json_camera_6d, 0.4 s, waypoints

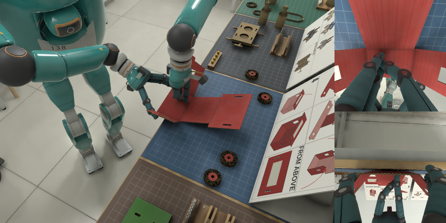R -4 -42 882, 78 61 14, 40 -66 63, 126, tips 0 -83 141, 12 82 142, -12 83 142. L 40 -37 854, 2 64 76, -46 68 -56, 0, tips 0 -18 140, 12 -21 158, -12 -20 157. Base. Camera 662, -1 -64 -76
{"right": {"position": [-0.004, -0.042, 0.882], "rotation": [-0.475, 0.440, 0.762, 0.400, -0.663, 0.632], "gripper": 0.126, "thumb": [0.000, -0.083, 0.141], "index": [0.012, 0.082, 0.142], "middle": [-0.012, 0.083, 0.142]}, "left": {"position": [0.040, -0.037, 0.854], "rotation": [0.886, 0.343, -0.311, -0.463, 0.683, -0.565], "gripper": 0.000, "thumb": [0.000, -0.018, 0.140], "index": [0.012, -0.021, 0.158], "middle": [-0.012, -0.020, 0.157]}, "base": [0.000, 0.000, 0.000]}

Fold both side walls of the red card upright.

{"right": {"position": [0.000, -0.073, 0.841], "rotation": [-0.468, 0.436, 0.768, 0.418, -0.657, 0.628], "gripper": 0.126, "thumb": [0.000, -0.083, 0.141], "index": [0.012, 0.082, 0.142], "middle": [-0.012, 0.082, 0.142]}, "left": {"position": [0.040, -0.031, 0.863], "rotation": [0.885, 0.343, -0.314, -0.465, 0.676, -0.571], "gripper": 0.000, "thumb": [0.000, -0.034, 0.127], "index": [0.012, -0.019, 0.158], "middle": [-0.012, -0.012, 0.156]}, "base": [0.000, 0.000, 0.000]}
